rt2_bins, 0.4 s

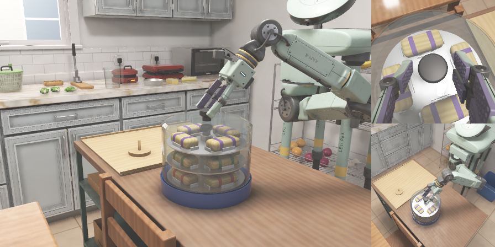R 761 134 228, 58 -21 -79, -34 -94 0, 56. Base. Camera 1287 826 417, -53 -81 -26, -84 55 0

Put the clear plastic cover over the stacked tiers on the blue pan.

0 124 130 137 128 128 128 135 128 128 128
